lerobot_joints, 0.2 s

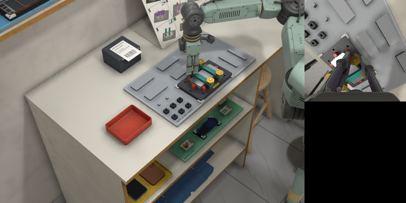R joints 56 109 -80 110 112 -92 5, 671 20 928, 0 0 -100, 78 -63 0, 27. Torso joints 603. Base. Camera -127 984 2080, 50 -46 -73, -72 -69 -5
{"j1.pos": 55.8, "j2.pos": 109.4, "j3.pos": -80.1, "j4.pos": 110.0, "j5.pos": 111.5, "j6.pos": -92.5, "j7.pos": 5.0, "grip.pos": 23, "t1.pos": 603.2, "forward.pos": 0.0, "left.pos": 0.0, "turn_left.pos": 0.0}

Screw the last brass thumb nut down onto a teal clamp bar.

{"j1.pos": 56.0, "j2.pos": 110.3, "j3.pos": -80.8, "j4.pos": 110.0, "j5.pos": 112.2, "j6.pos": -91.6, "j7.pos": 36.1, "grip.pos": 18, "t1.pos": 603.2, "forward.pos": 0.0, "left.pos": 0.0, "turn_left.pos": 0.0}
